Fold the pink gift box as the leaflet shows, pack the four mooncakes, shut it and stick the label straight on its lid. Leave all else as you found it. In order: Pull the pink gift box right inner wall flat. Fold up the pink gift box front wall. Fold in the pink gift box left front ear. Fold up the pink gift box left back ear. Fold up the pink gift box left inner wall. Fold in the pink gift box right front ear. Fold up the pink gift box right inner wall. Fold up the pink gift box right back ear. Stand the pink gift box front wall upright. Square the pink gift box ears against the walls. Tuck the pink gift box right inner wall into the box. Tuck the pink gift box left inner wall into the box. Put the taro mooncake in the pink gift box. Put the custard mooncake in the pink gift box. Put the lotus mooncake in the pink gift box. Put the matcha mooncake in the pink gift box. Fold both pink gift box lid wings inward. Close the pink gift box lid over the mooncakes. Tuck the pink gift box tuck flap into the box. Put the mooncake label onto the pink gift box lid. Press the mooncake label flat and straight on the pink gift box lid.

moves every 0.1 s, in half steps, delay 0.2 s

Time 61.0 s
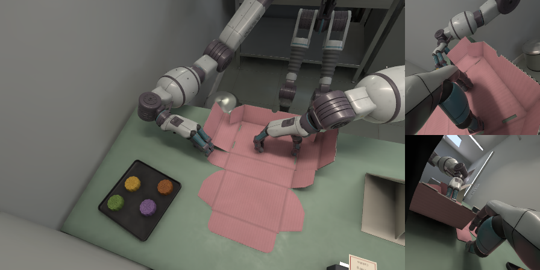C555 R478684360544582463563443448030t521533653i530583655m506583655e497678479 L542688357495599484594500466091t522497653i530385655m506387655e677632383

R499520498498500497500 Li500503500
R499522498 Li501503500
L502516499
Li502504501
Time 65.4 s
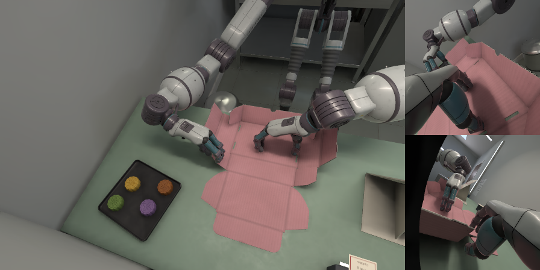C555 R487682352538588472571452447040t521528653i530588655m506588655e499673471 L542688358495599484594499466090t522497653i529385654m506387655e677632383

R535474484509496507500t500504500i500496500m500496500
R525488487523490514500i500498500m500499500 Li501499500
R521496488532486523500t501512498i500493499m500497499
R519500489536486525500t502519495i500489497m500495498
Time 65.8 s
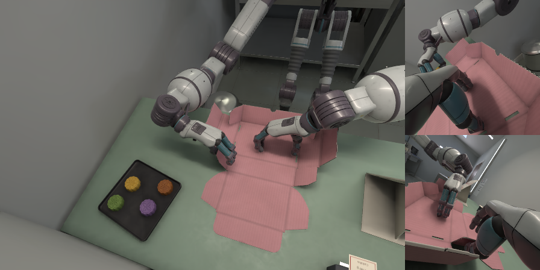C555 R497679349536589474572455447038t521529653i530587655m506586655e502674468 L542688358495599484594499466090t522497653i530385654m506387655e677632383

R520500490536486525500t502518495 Li501499500
R518500491535486523500i500493498m500495499
R512500493526490520500t501505499m500496500
R504500495513494511500t501508498i499494499m500495499
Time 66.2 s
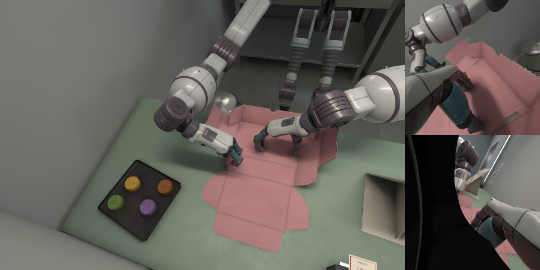C555 R501679348522598499583481447013t522545650i530576652m506581653e503660458 L542688358495599484594499466090t522497653i530386654m506387655e677632383

R499502498504498502500t501508498 Li501500501
Rt501510497i500493498m500495499
Rt501510497i500492498m500495499
Rt501510497i500491498 Li501500500
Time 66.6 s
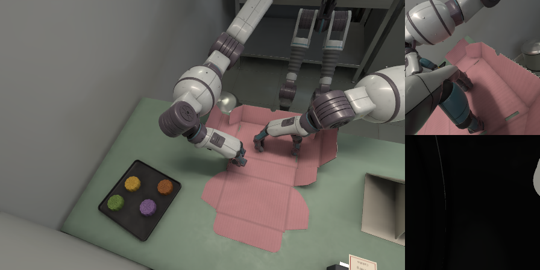C555 R502678348513598512586495450002t523551649i529571652m506576652e505653452 L542688358495599484594499466090t522497653i530386654m506387655e677632383

Rt501511496i500491497m500495499
Rt501512496i500490497m500494499
Rt501513496
Rt501514495
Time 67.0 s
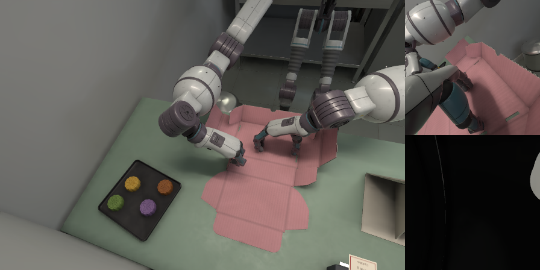C555 R502678348513598512586494450000t523552649i529570652m506574652e505653452 L542688358495599484594499466090t522497653i530386655m506387655e677632383

R499506498i500489496m501494498 Li501501501
Rt502515494m501493498
Ri499488496
R498504501498500501500t502517493i499487495m500492497
R499498514487500505500t502518493 Li501501500
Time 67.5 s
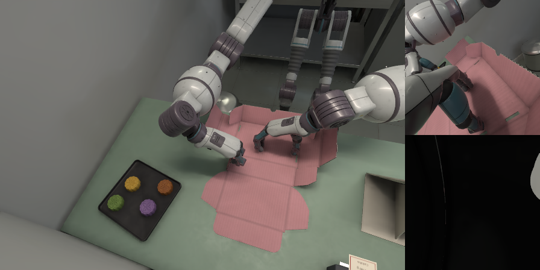C555 R502678348513598512586494450000t523552650i530569653m506573653e505653452 L542688358495599484594499466090t522497653i530386655m506387655e677632383

R501490530475500508500t502519492i500486494
R504488542467500511500m500492496
R511492545464498510500m500491497e467574589 Li501502500
R514496547464498510500
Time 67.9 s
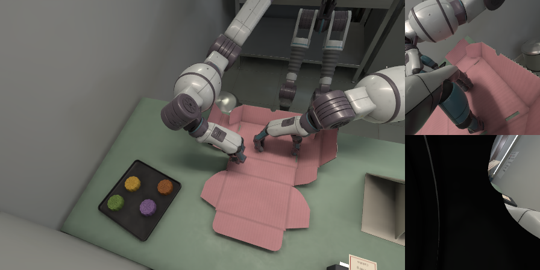C555 R503677349510599506587494451000t522552650i530569653m506573654e502660458 L542688358495599484594500466090t522497653i530386655m506387655e677632383

R516500546467500511500
R517506548467500511500t504520492i499485495 Li499502501
R516512546466500509500
R515520545466498509500
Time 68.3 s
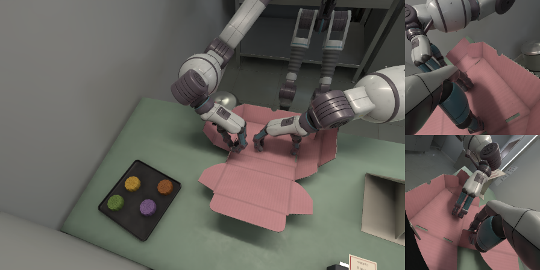C555 R505675358500597477588489453000t521552650i530569653m505571654e496674476 L542688358495599484594499465090t522497653i531386654m506387655e677632383

R514526543467498511500 Li498502500
R515534540467498511500t507520491i499485493m501493497
R513538537468500510500 Li498502500
R510536524480500505500
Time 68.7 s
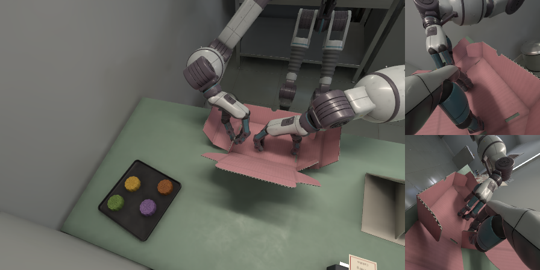C555 R508677366493588453589485457000t520552650i530569654m505571654e495687495 L542688358495599484594499465090t522497653i531386655m506387655e677632383

R507534512 Li499503501
R507530503
R507532503
Rt507518493i499482492
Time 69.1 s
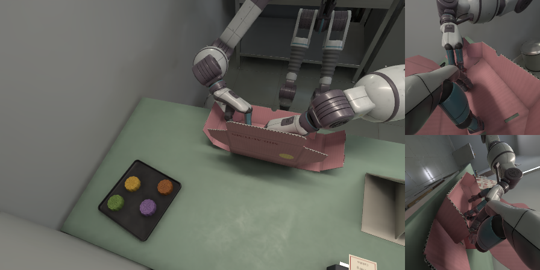C555 R509681371488579439590482459000t520553650i530570654m506571654e498696508 L542688359495599484594499465090t522497653i530386654m506387655e677632383

hold
hold
R499516494
R499518494 L500514493
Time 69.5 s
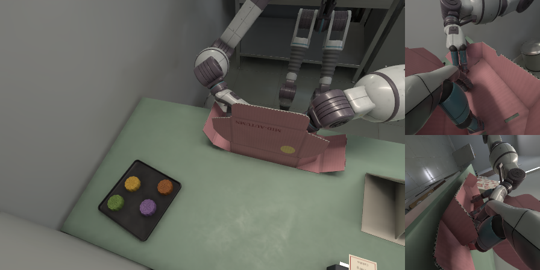C555 R510684373488579440590482459000t521554650i530571654m506570653e499697510 L542688359495599484594499465090t522497653i530387655m506387655e677632383

R499520494 L500482493
R499518494 L499444494e496456493
L497410495i500501500e498440492
L499408498499494498500t500502500i501496499m500498500e499446494
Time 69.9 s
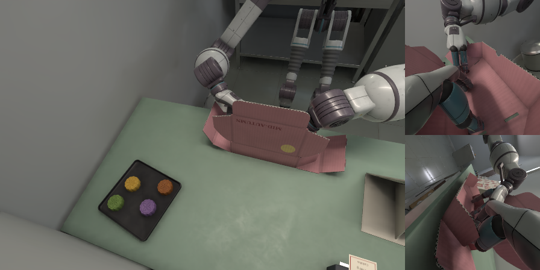C555 R510684372489579440590482460000t522554650i530571654m506570653e499697510 L542687358496599484594498465089t522497653i529388655m506387655e677631383

L499438505511476503500t500506500i501492499m500494500e512468497
R500518496 L499472510523456507500t500509500i500490500m500491500e525488499
L504492511527446510500t500510500m500490500e539496500
Rt507518493i499480492m500494498 L509494511528444511500t500510499i500495501m500490500
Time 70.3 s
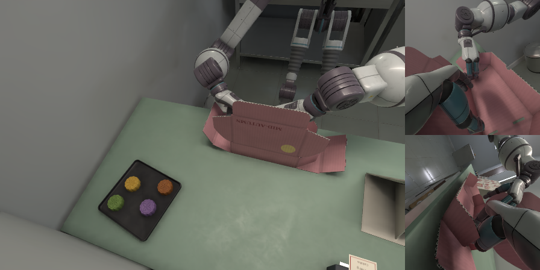C555 R510684372489579440590482460000t522554650i530571654m506570653e499697510 L542670359498599485596498472095t522500653i530385655m506384655e677621382

L514496512528444511500t500510497i500489497m500489498
L520498514528442511500t500511495i500487495m500489496
L525502515528442511500t500511494i500487493m500491495
L530504515528444511500t499512493i500489493m500491493e558502507
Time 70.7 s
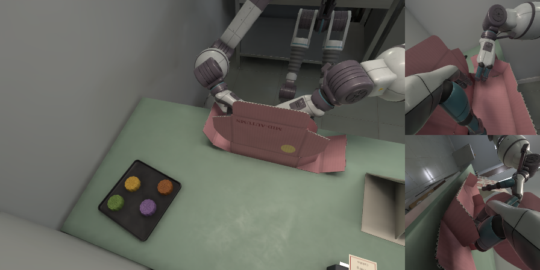C555 R510684372489579439590482460000t522554650i530571654m505570654e499698510 L544668362493600503599507512119t522513652i530373654m506371654e686621382

L534508517528444511500t501511493i500489492m499490492
L536508518528442509500t498511494i500489492m499483487
L540514516528442509500t498510492i500489491m498485488
L543512509526444512500t500509492i500489491m498484486
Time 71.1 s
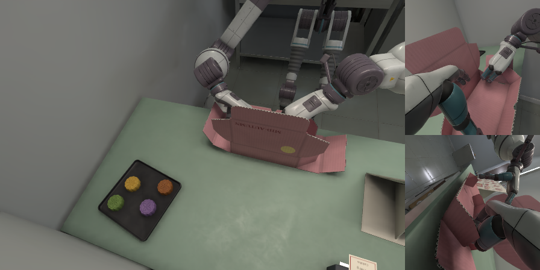C555 R510684372489579439590482460000t522554650i531571654m505570654e499698510 L549668367481597517585508552119t522528644i530358645m507359646e698622384

Ri498479490 L544514504520444521500t501508492i500490491m498483483e562538521
L543510498512446528500t501506495m498484485e565546527
L542510496505446532500t500504496m498489490
Rt508518493i502481492 L542516496503446533500t500502497m499493494
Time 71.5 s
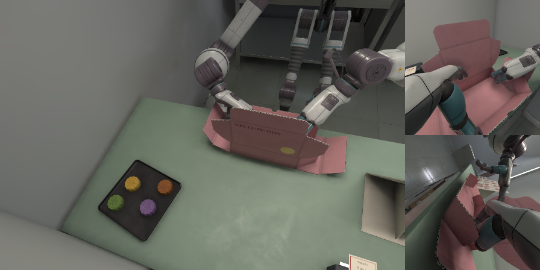C555 R511684372489579439590482460000t522554650i529571654m505570654e499698510 L558669370462590522556504583119t521540634i530343634m506340629e710628387

L540524497502448534500m500503505
L539532495500448535500m501510511e534592541
L537536496500446535500m501509510e521596543
L530538496497450534500m501506506e507598543
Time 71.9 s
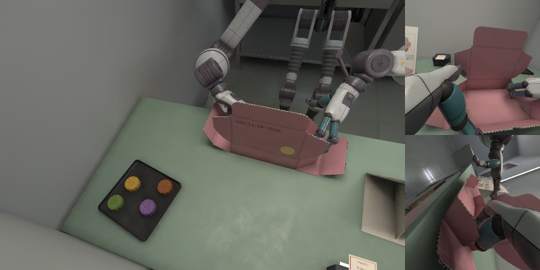C555 R511685372489579440590482460000t522554650i528571654m505570654e499697510 L565670369439579507524509597119t521544630i530340631m504328619e722643394

L506538490483470526500e494584536
L483538487471490517500e486566527
L479524489476500507500
L490514494489500502500
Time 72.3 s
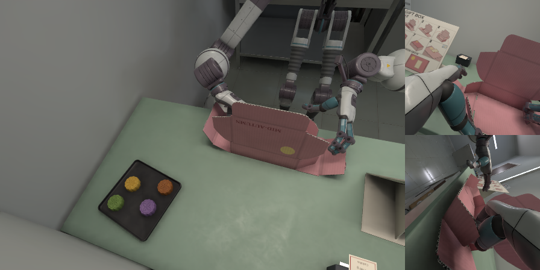C555 R511685372489579440590482460000t523553650i528571654m505570654e499698510 L572677366423560479485514598119t521544630i530340631m506339631e725661403

L495504496
hold
hold
Lt501501499
